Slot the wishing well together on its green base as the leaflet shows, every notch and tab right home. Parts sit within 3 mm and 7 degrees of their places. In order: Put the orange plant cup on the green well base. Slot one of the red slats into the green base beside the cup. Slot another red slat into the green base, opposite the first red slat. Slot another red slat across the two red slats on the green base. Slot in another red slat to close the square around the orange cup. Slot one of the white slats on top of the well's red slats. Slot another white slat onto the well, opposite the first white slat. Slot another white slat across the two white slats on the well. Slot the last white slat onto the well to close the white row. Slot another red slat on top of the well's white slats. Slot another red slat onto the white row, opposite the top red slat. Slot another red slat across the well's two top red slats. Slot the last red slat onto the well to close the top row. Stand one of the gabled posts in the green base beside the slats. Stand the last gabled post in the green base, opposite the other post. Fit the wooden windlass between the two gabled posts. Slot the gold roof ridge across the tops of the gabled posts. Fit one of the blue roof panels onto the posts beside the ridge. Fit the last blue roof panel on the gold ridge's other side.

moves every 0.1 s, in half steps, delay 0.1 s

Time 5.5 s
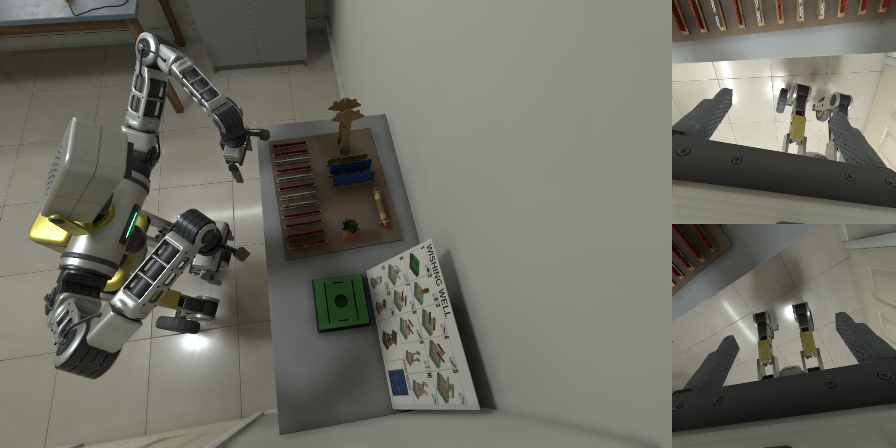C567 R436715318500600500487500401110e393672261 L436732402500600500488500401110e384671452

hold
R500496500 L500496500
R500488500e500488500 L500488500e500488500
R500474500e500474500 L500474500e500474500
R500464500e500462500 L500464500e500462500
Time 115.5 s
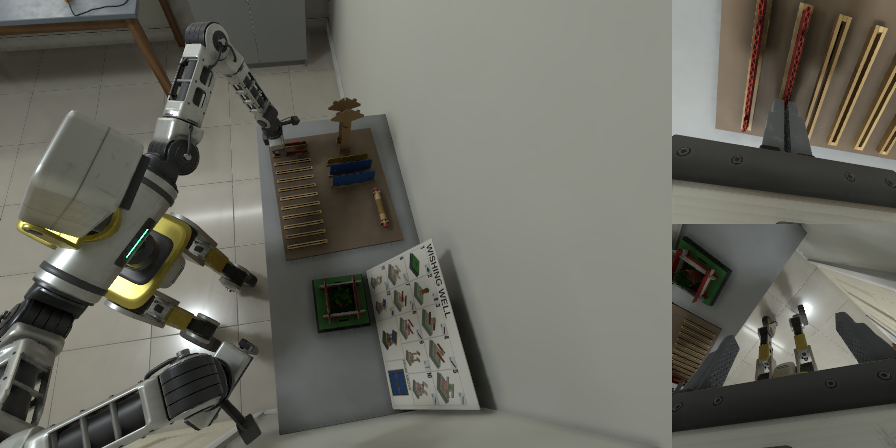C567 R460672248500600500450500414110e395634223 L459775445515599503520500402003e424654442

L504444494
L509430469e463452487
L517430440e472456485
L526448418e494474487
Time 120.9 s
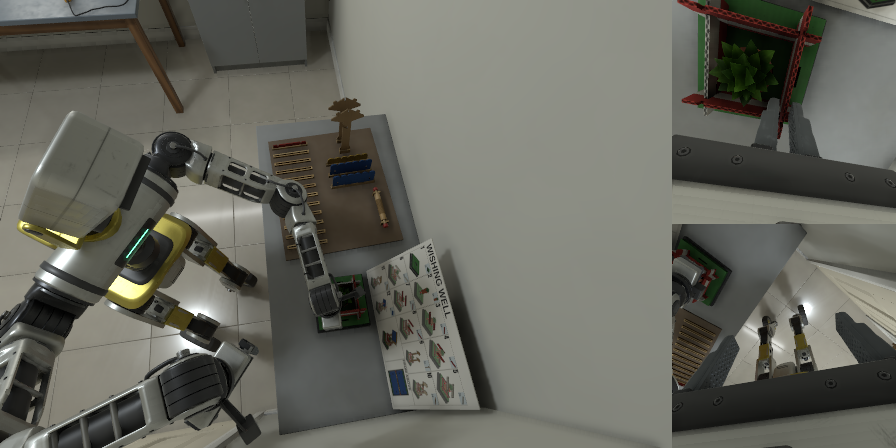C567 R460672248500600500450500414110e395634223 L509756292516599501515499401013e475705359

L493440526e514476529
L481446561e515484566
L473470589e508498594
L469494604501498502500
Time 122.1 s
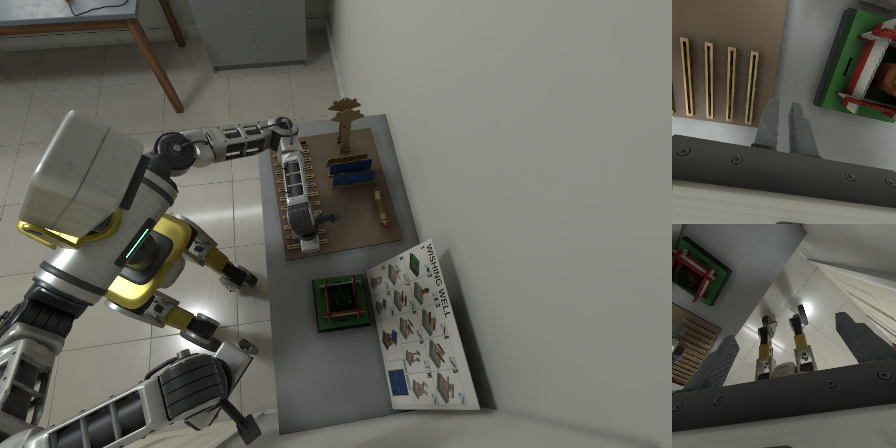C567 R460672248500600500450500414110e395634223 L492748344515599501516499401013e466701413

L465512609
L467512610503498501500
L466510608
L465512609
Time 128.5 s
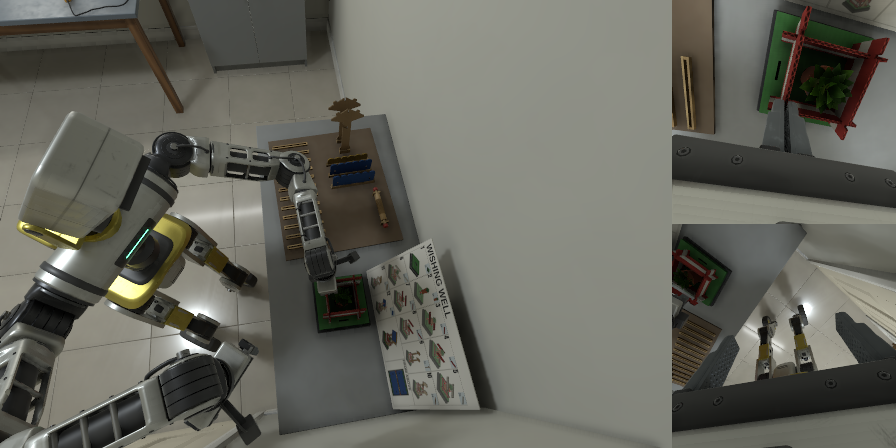C567 R460672248500600500450500414110e395634223 L506751314516599503515500401003e477704381

L500500500
hold
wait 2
L500502500498500501500
L500506500
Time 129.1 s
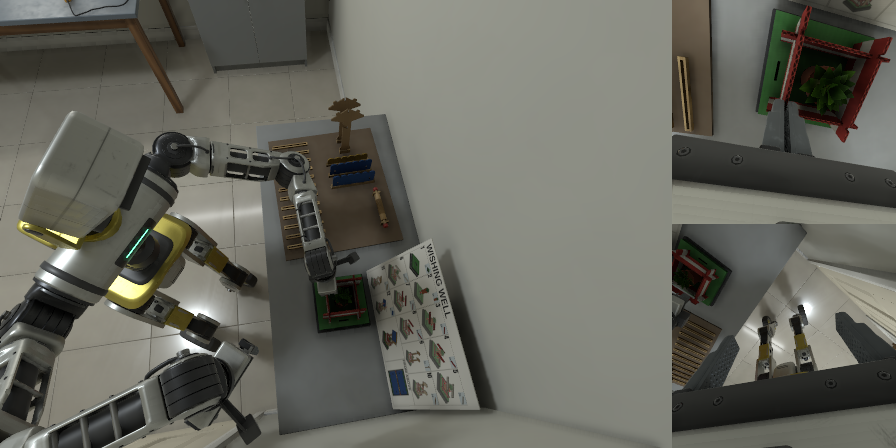C567 R460672248500600500450500414110e395634223 L506751314516599502515500401003e476705381

L500510500496500502500
L500512500
L500514500
L500514500
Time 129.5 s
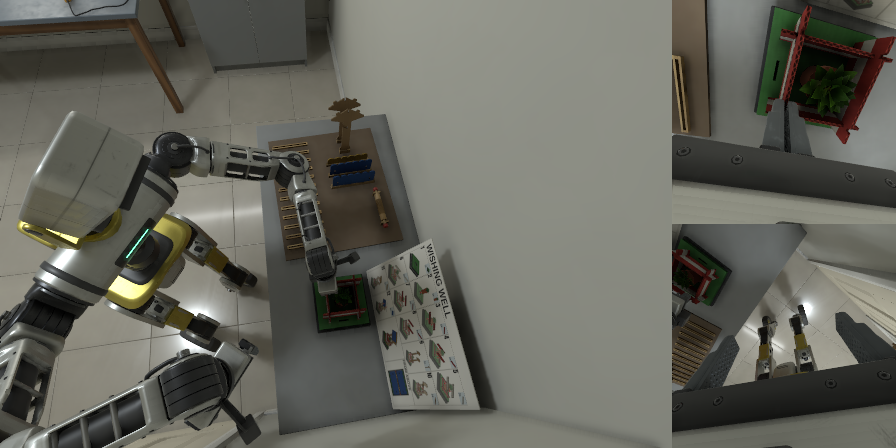C567 R460672248500600500450500414110e395634223 L506753314515599500515498401003e476706382

L500512500
L500510500
hold
hold
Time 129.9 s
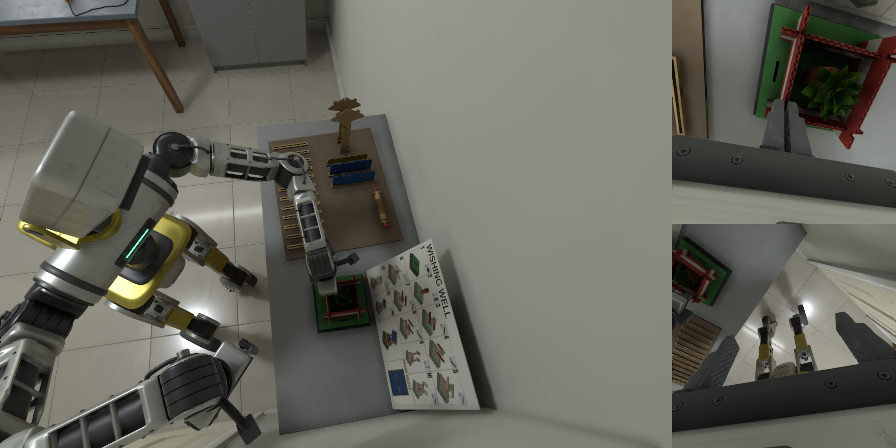C567 R460672248500600500450500414110e395634223 L506755314515599500515498401003e476707382

hold
L500504500500500500510
hold
hold
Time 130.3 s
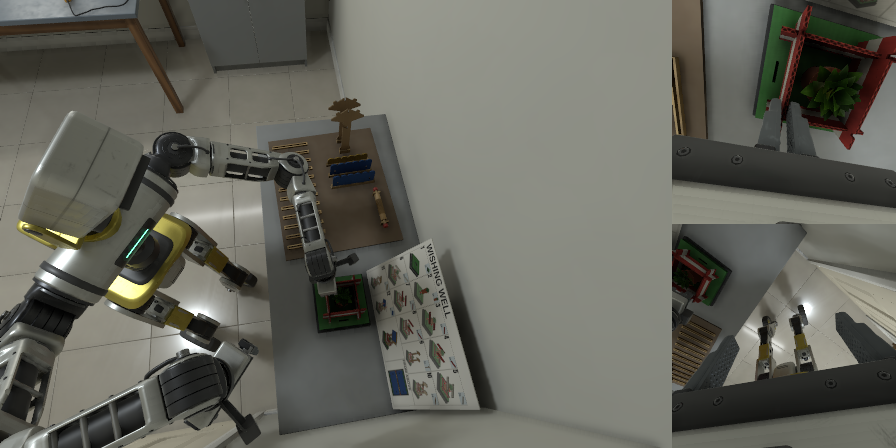C567 R460672248500600500450500414110e395634223 L506756314516599500515498401013e475707382

hold
L498484501
L499456503
L503434523
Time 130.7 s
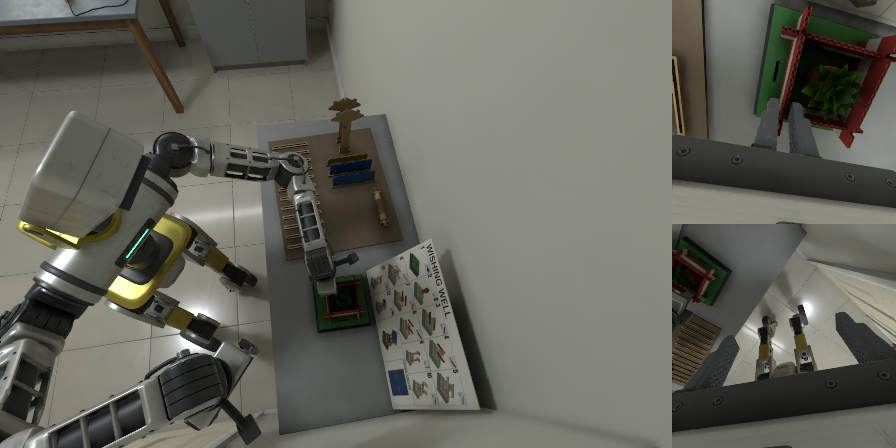C567 R460672248500600500450500414110e395634223 L505754314516599500515498401013e476707382

L506428553e505462547
L509438581
L510456598
L510470606500498500500
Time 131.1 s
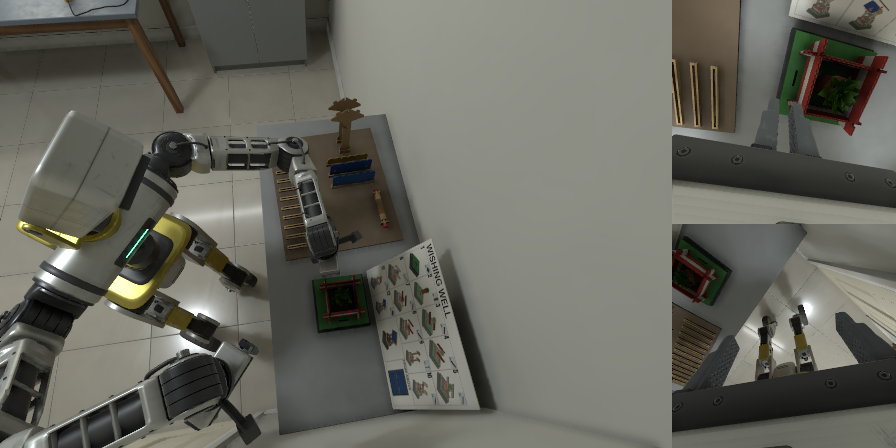C567 R460672248500600500450500414110e395634223 L507740327516599500515498401013e476700391

L510474611
L510474611
L509474609500498500500
L511474608
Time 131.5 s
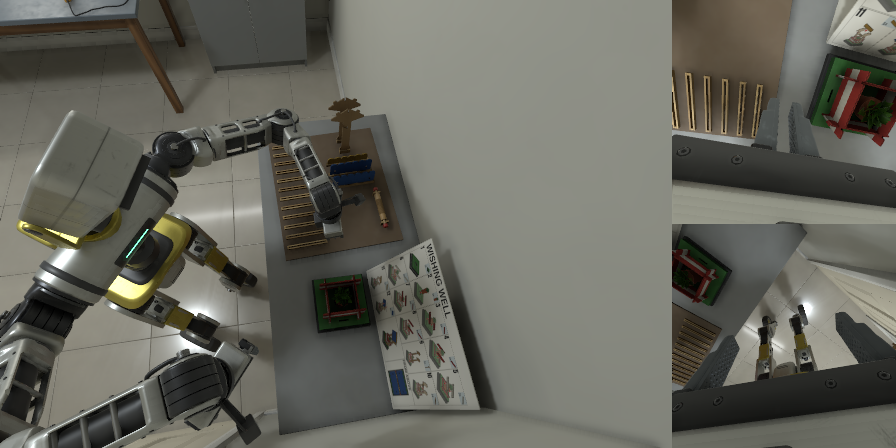C567 R460672248500600500450500414110e395634223 L509734350516599500516497401013e469695411

L511474608
L512474610500498500500
L510474611
L510474611
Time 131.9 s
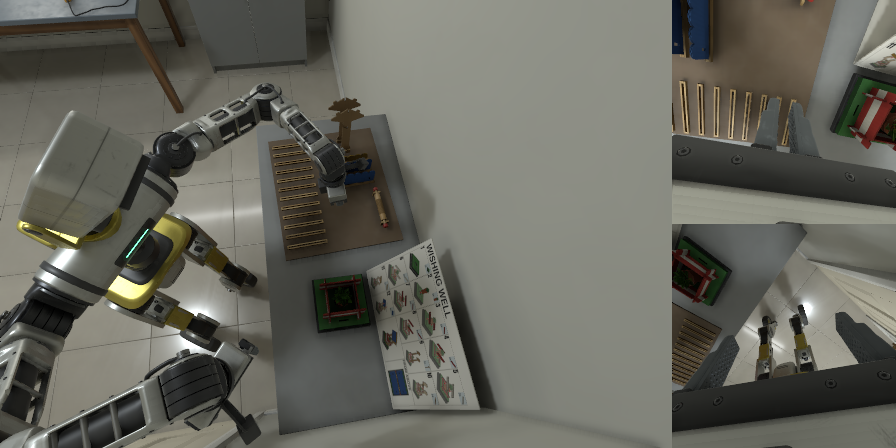C567 R460672248500600500450500414110e395634223 L511728374517599500517497401013e458688427

L509472609500498500500
L511472608
L511474608
L511474608
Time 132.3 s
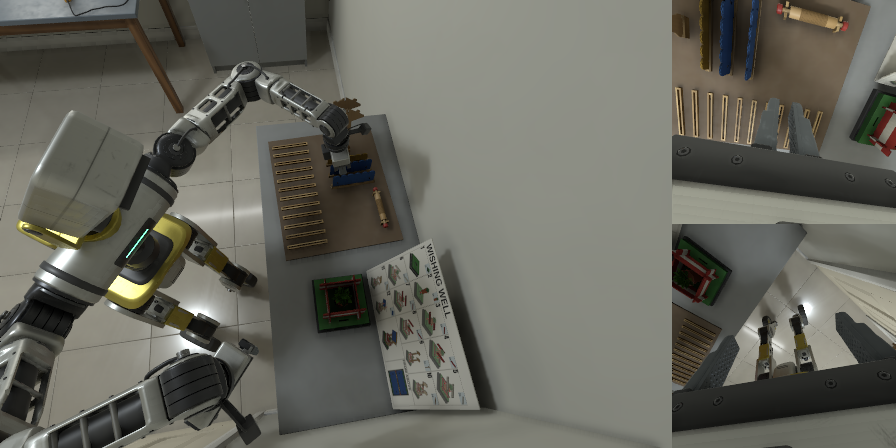C567 R460672248500600500450500414110e395634223 L513722397517599499518496402013e446680437

L510474611500498500500
L510474611
L509474609501498497500
L509474609501498497500
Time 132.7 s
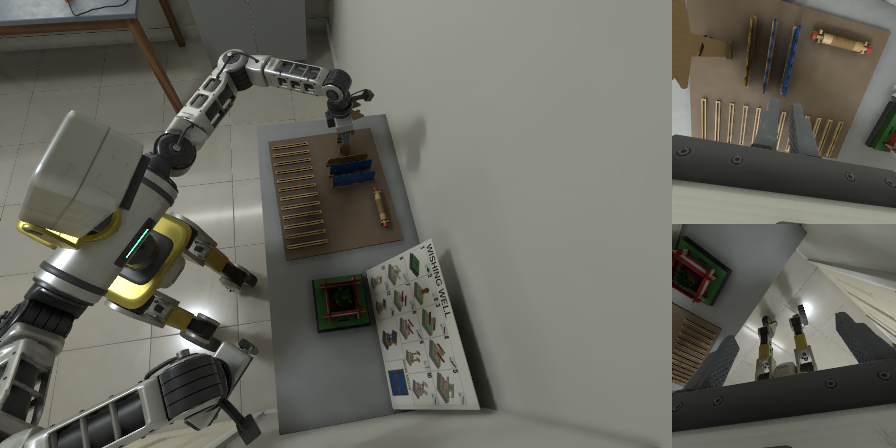C567 R460672248500600500450500414110e395634223 L515717421517599499519496402013e438674441

L511472608
L511482608500498500500
L509498605
L507518581
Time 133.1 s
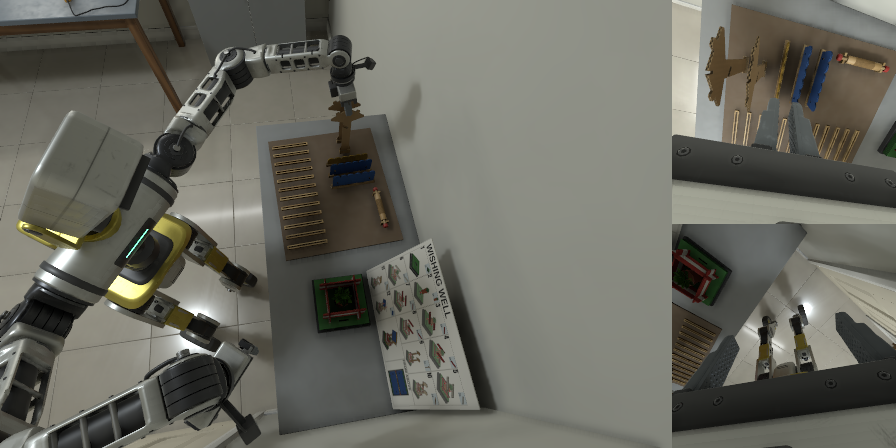C567 R460672248500600500450500414110e395634223 L517712445518598499520495402013e437673441

L504538545
L503540516
L503520505502498499500
hold
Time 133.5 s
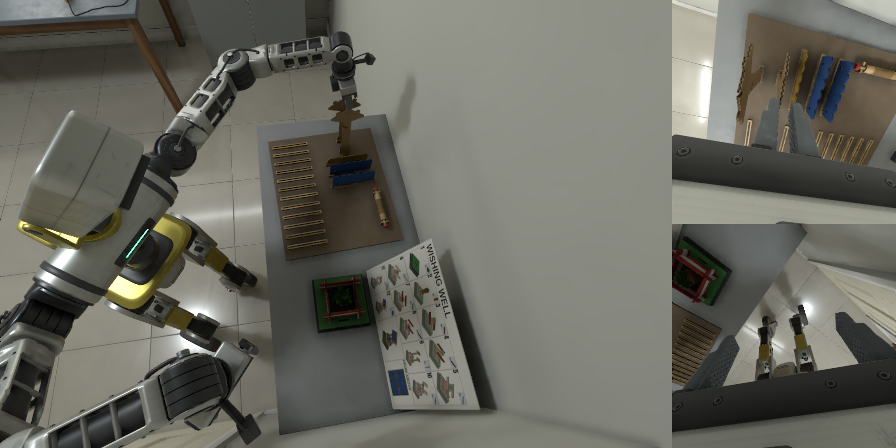C567 R460672248500600500450500414110e395634223 L518719453517598499520496402013e438674441

hold
hold
L496522500500500500512
L494542501
L498546501
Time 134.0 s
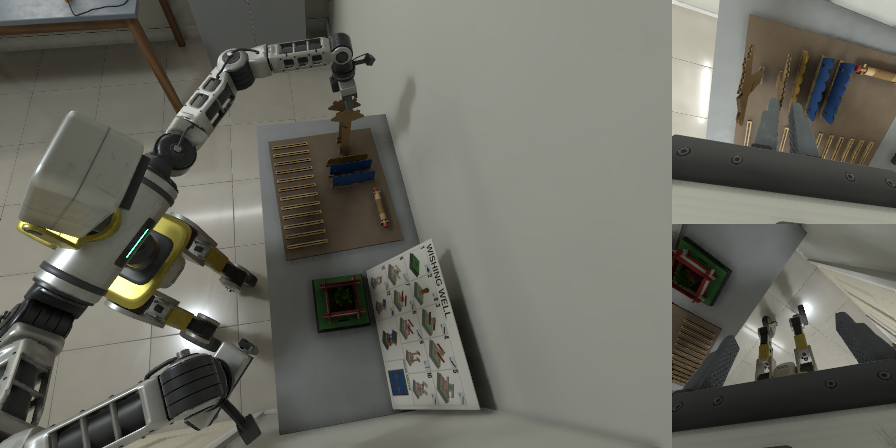C567 R460672248500600500450500414110e395634223 L518720453518598500521496402018e437674441

L504538498
L504522498
hold
hold
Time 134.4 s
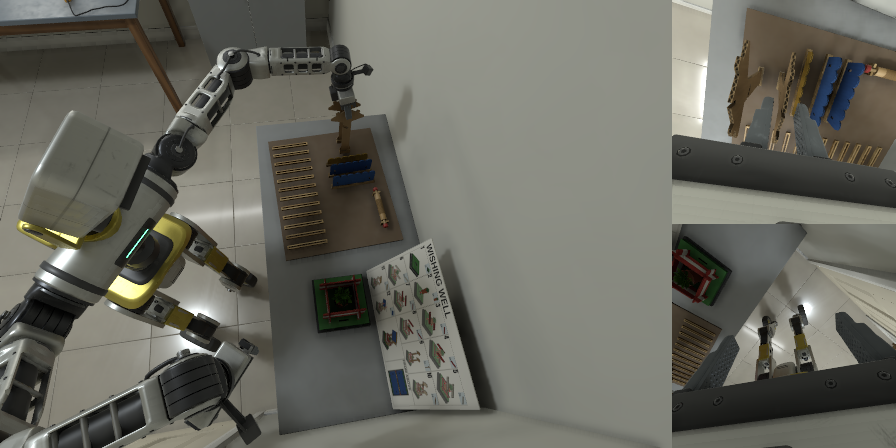C567 R460672248500600500450500414110e395634223 L518728453518598500521496402025e437674441

hold
L500500500498500501475
hold
hold
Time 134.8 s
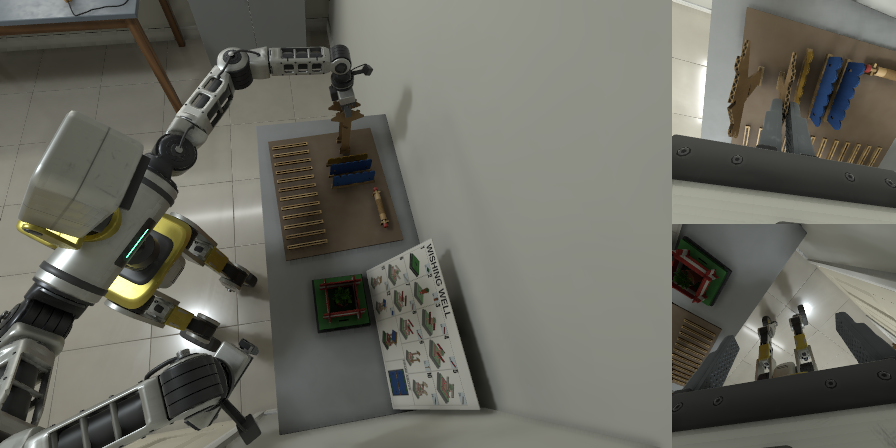C567 R460672248500600500450500414110e395634223 L518728454518598499521495402003e437674441

L502500499
L500486500
L501460502
L500430500
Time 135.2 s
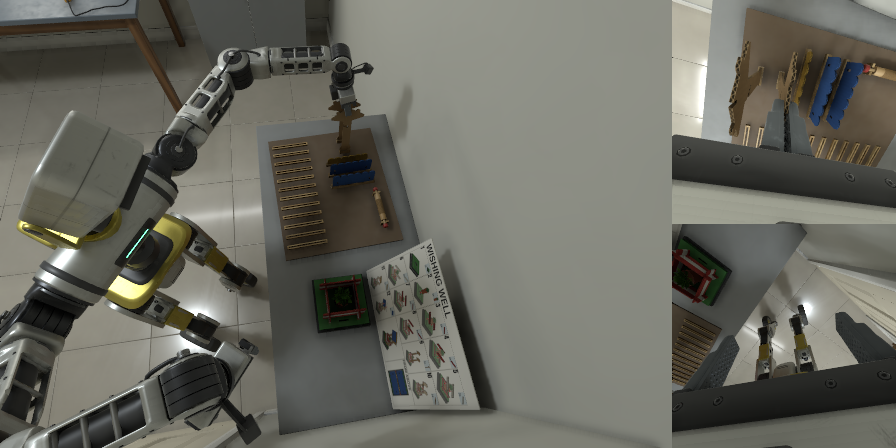C567 R460672248500600500450500414110e395634223 L518726454517598499521495402003e437674441

L499408494
L497412470
L498434436502502499500
L499460407
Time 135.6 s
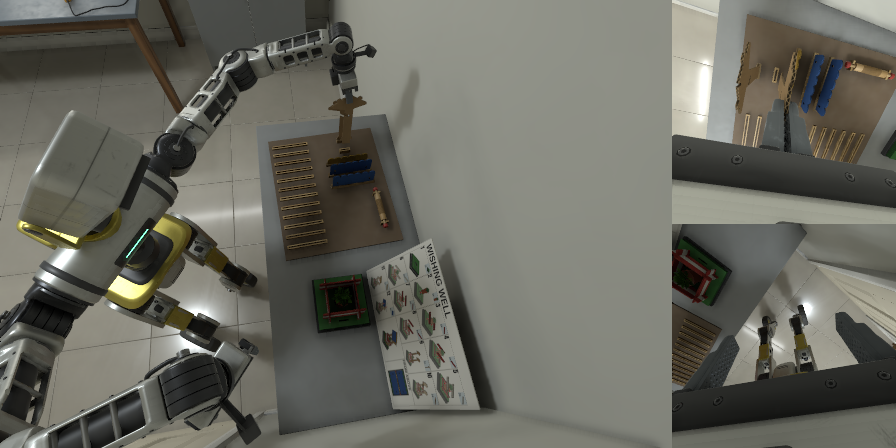C567 R460672248500600500450500414110e395634223 L518708449518598499520495402003e439675440

L500476395
L500486391499502503500
L499488389
L499490389
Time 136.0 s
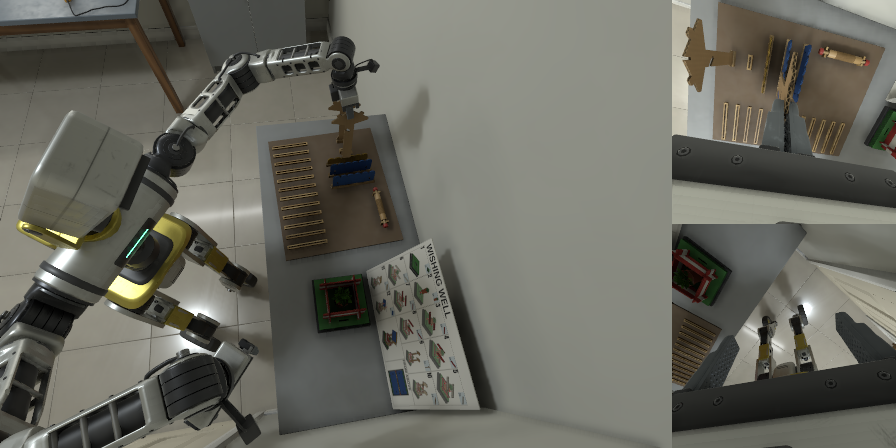C567 R460672248500600500450500414110e395634223 L518703427517598500519496402003e441676439

Re500500500 L500488391500500500500e538514477
L500488391500502500500e543514470
L500486391
L498490392501502502500
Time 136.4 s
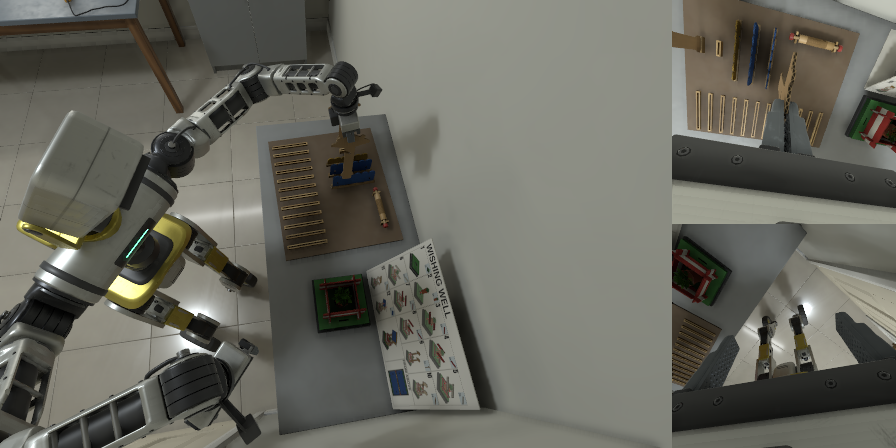C567 R460672248500600500450500414110e395634223 L518700403518598500518497402003e450679434

L500490391e558508449
L500488391e549494454
L498488392500502500500e547482450
Re500496500 L498488392e543472447
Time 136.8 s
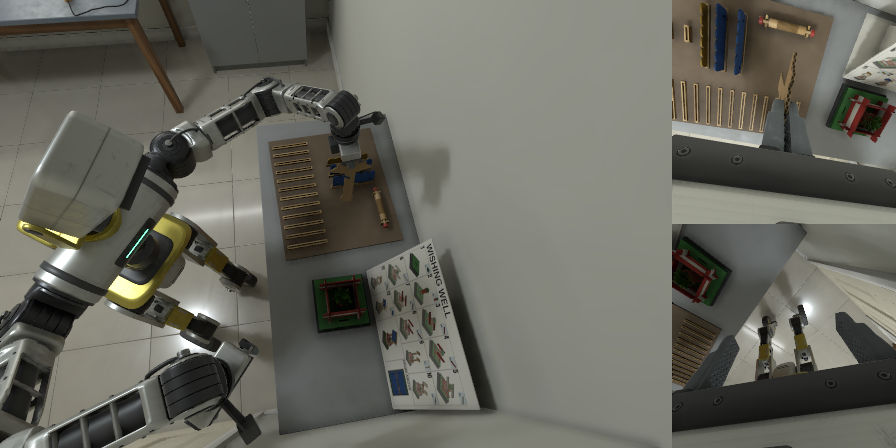C567 R460672248500600500450500414110e395634223 L517698380517599501518498402003e462681424

Re501498502 L500488391500502500500e541464444
L500488391e539460438
L500488391e533454437
L498486392500502500500e529448432
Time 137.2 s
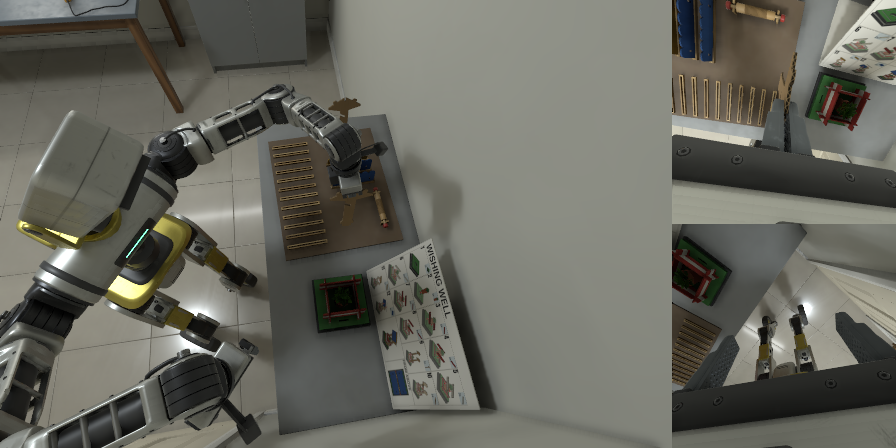C567 R460672248500600500450500414110e395634223 L517696357517599501517498401003e471674412

L498486392e525450428
L498488392e521454421
L500488391e519464412
L500488391500502500500e516474405
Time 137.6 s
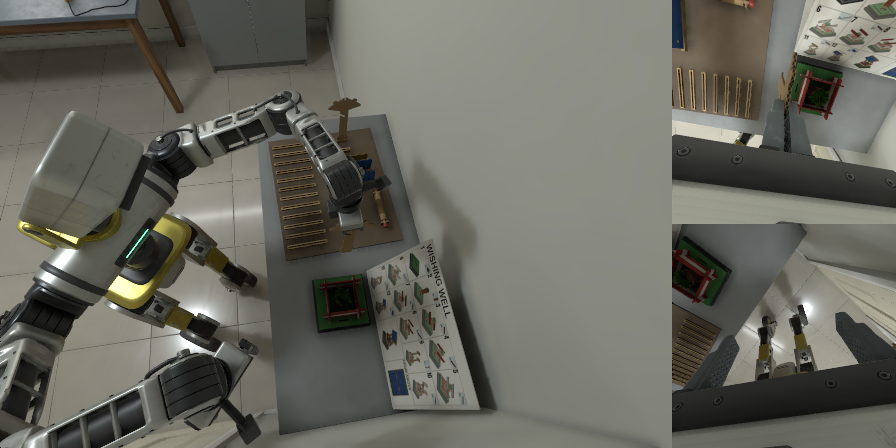C567 R460672248500600500450500414110e395634223 L517693333517599501516499401003e477663396

L498488392
L498488392
L500488391499502498500
L499494394
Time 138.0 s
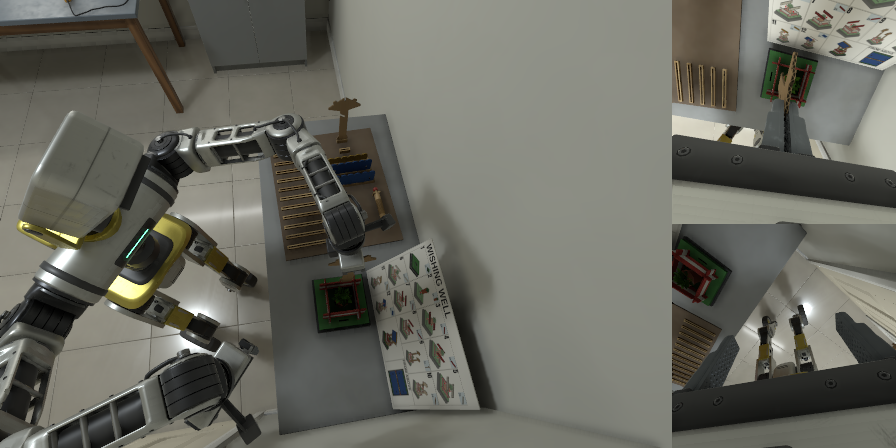C567 R460672248500600500450500414110e395634223 L517690310516599502515499401003e479658374

L500504400502502499500
L499524420
L500550451
L503568479e505528493
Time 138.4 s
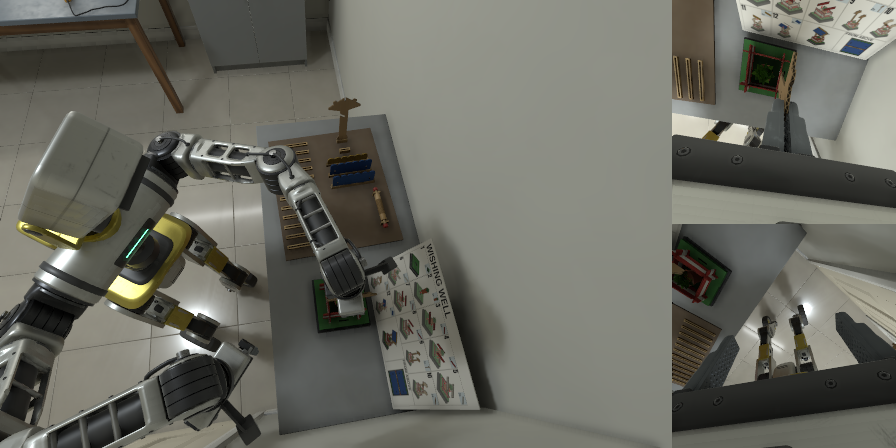C567 R460672248500600500450500414110e395634223 L516693291516599503514500401003e476658352

L502574495
L499572498
L500570500
L500566500
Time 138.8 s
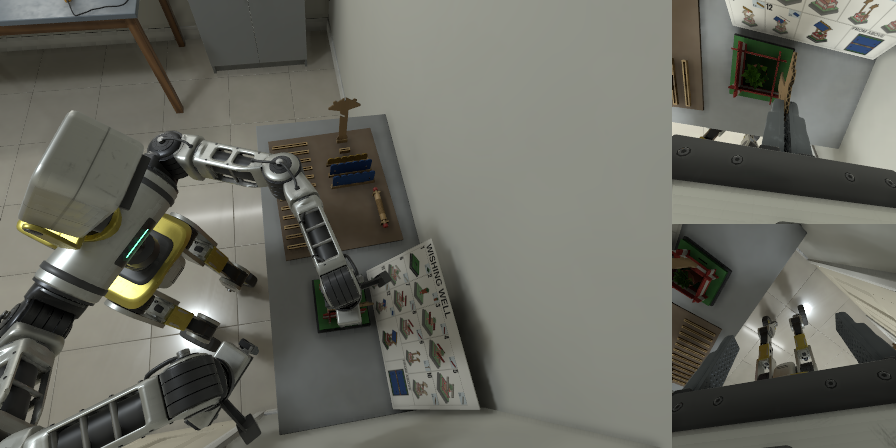C567 R460672248500600500450500414110e395634223 L516708289517599502514500401003e477665352

L501558502
L500540500
L500518500
hold
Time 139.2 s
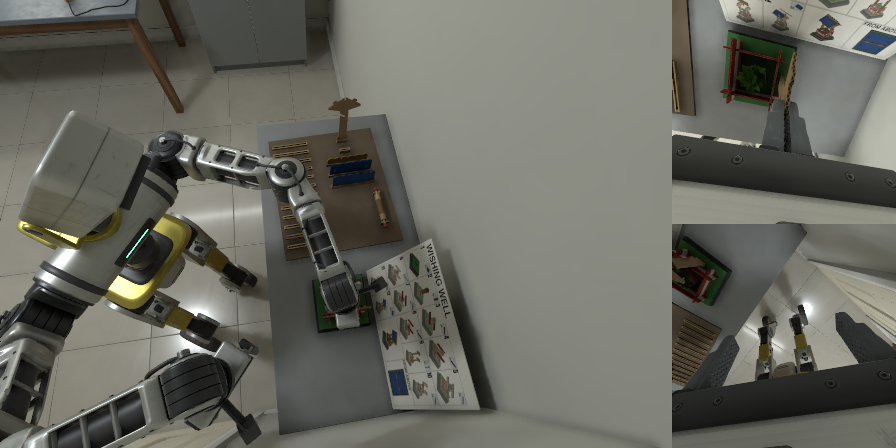C567 R460672248500600500450500414110e395634223 L517719289517599502514500401003e479671353

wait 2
L500500500
L499502498
L499504498
L500506500
L500506500
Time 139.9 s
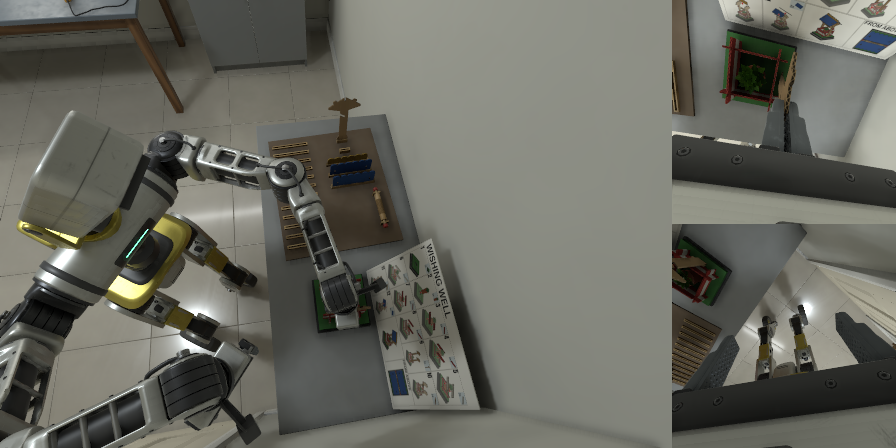C567 R460672248500600500450500414110e395634223 L517719289517599502514500401003e479672353

L500508500
L500510500
L500512500
L500512500
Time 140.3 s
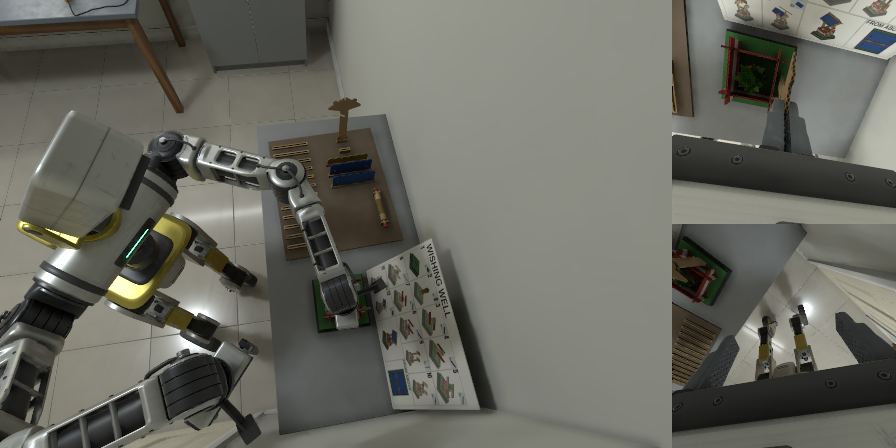C567 R460672248500600500450500414110e395634223 L517721289517599502514500401003e479673353

L500512500
L501512502
L501510502
L500508500
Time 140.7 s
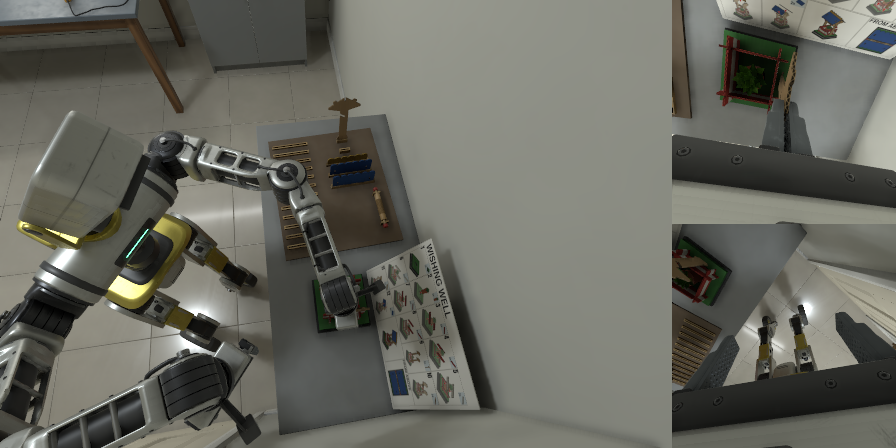C567 R460672248500600500450500414110e395634223 L517724289517599502514500401003e479674354

L500506500
L500504500
hold
hold
